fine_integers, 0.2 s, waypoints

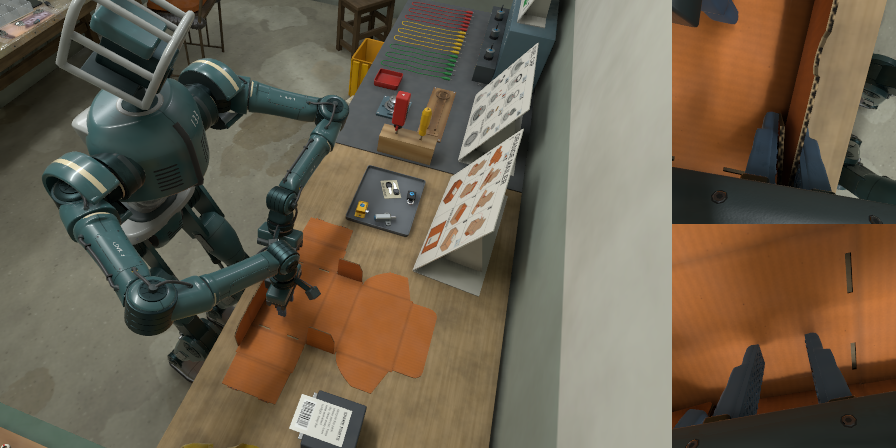R 445 -78 35, 0 0 -100, 16 -99 0, 36. L 367 12 34, 10 -28 -95, -99 -15 -6, 11. Base. Camera 804 -585 1100, -27 58 -77, 88 47 5
44518,-7830,3471,-31266,-2566,-33,3628,36730,1224,3418,22363,-19475,3981,1139,0,0,0

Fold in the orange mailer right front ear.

43637,-8304,8471,-31181,-2609,-54,78,36584,1280,3221,22308,-19445,3771,667,14,-36,-3
